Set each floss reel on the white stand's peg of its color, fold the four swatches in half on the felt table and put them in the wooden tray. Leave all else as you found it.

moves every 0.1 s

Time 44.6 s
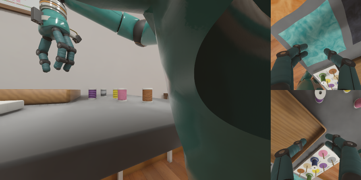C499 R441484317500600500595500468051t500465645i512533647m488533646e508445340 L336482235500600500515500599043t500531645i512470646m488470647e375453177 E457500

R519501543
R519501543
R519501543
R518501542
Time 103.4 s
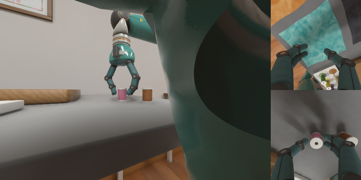C499 R488502326500600500595500468040t500471646i512528646m488528646e559452345 L336482235500600500515500599043t500531645i512470646m488470647e375453177 E457500

Rt500505500i500495500m500496500
Rt500505500i500496500m500496500
Rt500505500i500496500m500496500
Rt500505500i500496500m500496500
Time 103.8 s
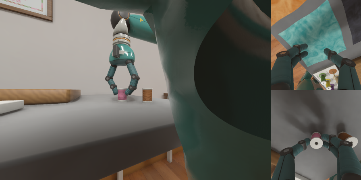C499 R488502326500600500595500468029t500477646i512523646m488523646e559452345 L336482235500600500515500599043t500531645i512470646m488470647e375453177 E457500

Rt500505500i500496500m500496500
Rt500505500i500496500m500496500
Rt500502499i500499500m500499500
Rt500505498i500497499m500497499
R500500500499500500500t500509496i500494498m500494498
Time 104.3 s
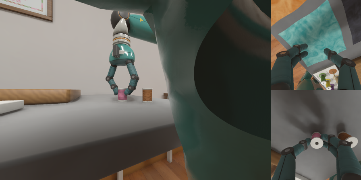C499 R488502326500600500595500468026t500479646i512521647m488522647e559452345 L336482235500600500515500599043t500531645i512470646m488470647e375453177 E457500

Rt500511496i500492497m500492497
hold
Ri500492498m500492498
hold
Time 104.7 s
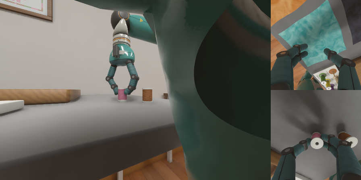C499 R488502326500600500595500468024t500480645i512521646m488521646e560452345 L336482235500600500515500599043t500531645i512470646m488470647e375453177 E457500

hold
R500494500
R500488500
R499481500e499492498
